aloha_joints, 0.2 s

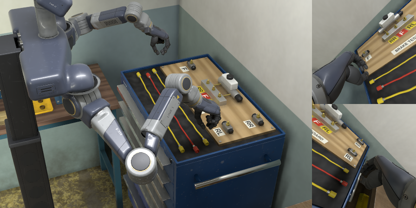R joints 64 72 -69 109 54 -87 33, 499 -280 122, 0 -6 -100, 100 1 0, 7, tips 16 38 122, 23 59 124, 6 60 123, -10 40 64, -21 39 57. L joints 57 79 -70 104 57 -85 38, 528 256 137, 0 6 -100, -100 2 0, 7, tips 16 -38 122, 23 -59 124, 6 -60 123, -10 -40 63, -22 -39 57. Torso joints 638. Base. Camera -105 -1406 1124, 28 76 -58, 94 -35 -1
[0.997, 1.376, -1.228, 1.813, 0.990, -1.480, 0.655, 0.07, 0.016, -0.038, 0.122, 0.023, -0.059, 0.124, 0.006, -0.060, 0.123, -0.010, -0.040, 0.063, -0.022, -0.039, 0.057, 1.111, 1.256, -1.199, 1.909, 0.945, -1.519, 0.574, 0.07, 0.016, 0.038, 0.122, 0.023, 0.059, 0.124, 0.006, 0.060, 0.123, -0.010, 0.040, 0.064, -0.021, 0.039, 0.057, 0.638, 0.000, 0.000, 0.000]

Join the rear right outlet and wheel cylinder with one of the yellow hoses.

[1.057, 1.319, -1.276, 1.817, 0.944, -1.431, 0.602, 0.22, 0.015, -0.029, 0.124, 0.023, -0.065, 0.126, 0.006, -0.064, 0.126, -0.010, -0.040, 0.066, -0.021, -0.039, 0.060, 1.059, 1.227, -1.254, 1.898, 0.864, -1.498, 0.618, 0.22, 0.015, 0.029, 0.124, 0.023, 0.065, 0.126, 0.006, 0.065, 0.126, -0.010, 0.041, 0.066, -0.021, 0.039, 0.060, 0.638, 0.000, 0.000, 0.000]
